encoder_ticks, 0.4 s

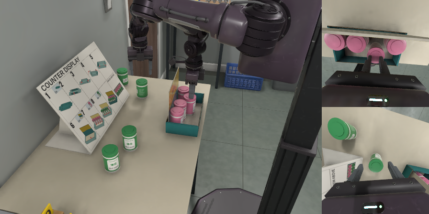R joints 93 5 -118 55 -68 18 19, 597 -73 123, 0 0 -100, -84 -54 0, 74. L joints 97 1 -117 108 -62 -1 29, 324 -34 104, 0 0 -100, 25 -97 0, 22. Torso joints 842. Base. Camera -20 898 712, 39 -73 -57, -89 -46 0
3108,2109,700,2670,1275,2258,2268,74,3157,2064,714,3279,1343,2036,2383,22,842,0,0,2048

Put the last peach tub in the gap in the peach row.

3109,2110,700,2670,1275,2258,2266,74,3160,2085,701,3244,1353,2054,2329,22,841,0,0,2048
